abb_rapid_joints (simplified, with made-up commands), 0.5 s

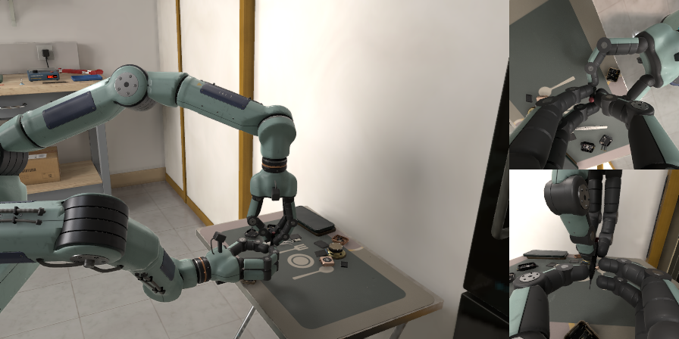R joints 2 80 24 97 5 -82 74, 763 138 77, 89 46 0, 46 -89 0, 12, tips 0 -19 160, 15 16 161, -15 14 160. L joints -9 61 1 51 -47 87 -5, 762 147 121, 0 0 -100, -100 -8 0, 0, tips 0 10 175, 15 -11 178, -15 -1 175. Torso joints 247. Camera 708 -881 668, 1 94 -34, 100 0 2
T_ROB_R: MoveAbsJ [2.0,80.0,24.0,97.4,4.6,-81.7,73.8], v10, fine, tool0;
T_ROB_R: g_MoveTo 11.7;
T_ROB_R: Set_thumb [0.0,-19.2,159.6];
T_ROB_R: Set_index [15.2,15.5,161.0];
T_ROB_R: Set_middle [-15.2,14.5,160.2];
T_ROB_L: MoveAbsJ [-8.5,60.5,0.7,51.1,-46.7,86.8,-4.7], v10, fine, tool0;
T_ROB_L: g_MoveTo 0.0;
T_ROB_L: Set_thumb [0.0,10.0,175.2];
T_ROB_L: Set_index [15.2,-10.9,178.1];
T_ROB_L: Set_middle [-15.2,-1.0,175.1];
Set_torso [247.5];

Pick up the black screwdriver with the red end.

T_ROB_R: g_MoveTo 20.5;
T_ROB_R: Set_thumb [0.0,-22.2,158.6];
T_ROB_R: Set_index [15.2,20.8,160.1];
T_ROB_R: Set_middle [-15.2,20.8,160.2];
T_ROB_L: Set_thumb [0.0,-9.3,165.3];
T_ROB_L: Set_index [15.2,11.1,168.0];
T_ROB_L: Set_middle [-15.2,10.5,169.1];
